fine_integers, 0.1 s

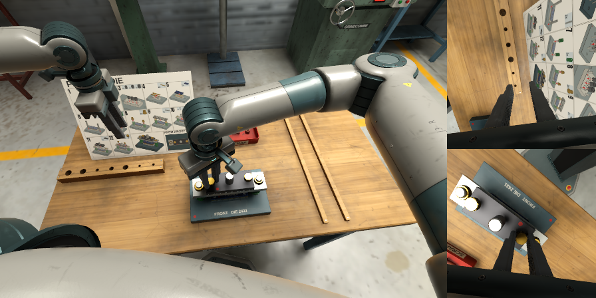R 367 105 142, 0 0 -100, -73 68 0, 23. L 449 401 208, 0 0 -100, 95 31 0, 34. Base. Head 12 56. Camera 126 18 689, 54 11 -83, 20 -98 0
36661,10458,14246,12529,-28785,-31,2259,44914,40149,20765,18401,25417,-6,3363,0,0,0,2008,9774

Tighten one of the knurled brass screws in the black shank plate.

36590,10478,14266,2748,-31269,-26,0,44904,40109,20792,18412,25422,16,3363,-6,2,-1,2007,9772
